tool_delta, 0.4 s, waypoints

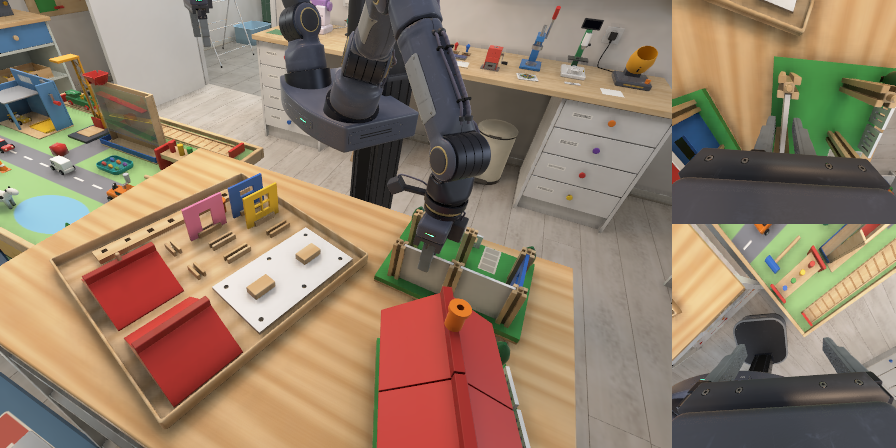R -399 295 1213, 0 100 0, -49 0 87, 110. L 196 489 482, -1 100 0, 50 0 87, 24. Base. Camera 1345, 3 65 76, 100 -4 0

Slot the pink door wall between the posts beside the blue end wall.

R500500500500500500500 L506499475500500499500 B500500500
